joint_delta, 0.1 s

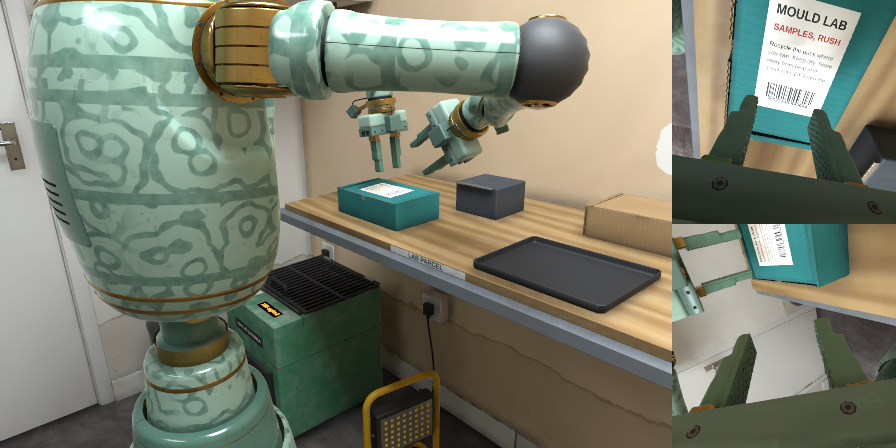R joints 89 51 -97 101 -59 47 12, 482 -92 199, 3 83 -56, 1 -56 -83, 50. L joints 85 22 -82 78 115 -103 -4, 545 84 148, 1 -13 -99, 100 -1 1, 43. Torso joints 348. Base. Camera -241 -794 396, 55 77 -31, 80 -59 -5

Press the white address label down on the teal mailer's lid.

L525595505597553467521507 B500500500
